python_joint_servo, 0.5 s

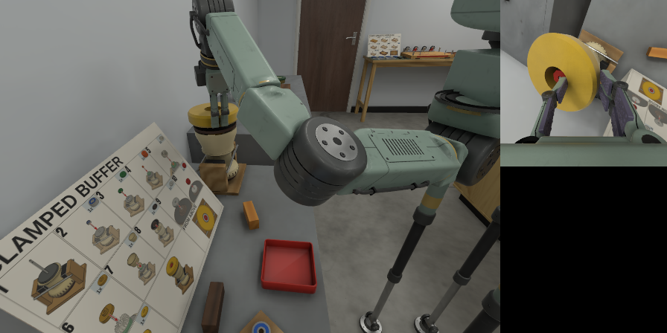R joints -31 99 61 91 77 97 94, 737 -197 254, 13 -35 -93, -32 87 -37, 54. Torso joints 611. Camera 620 438 470, 4 -85 -52, -100 -3 -4
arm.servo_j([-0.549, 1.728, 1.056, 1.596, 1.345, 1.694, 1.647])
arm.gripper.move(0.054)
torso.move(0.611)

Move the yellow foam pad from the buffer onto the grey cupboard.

arm.servo_j([-0.501, 1.817, 1.005, 1.568, 1.282, 1.734, 1.576])
arm.gripper.move(0.045)
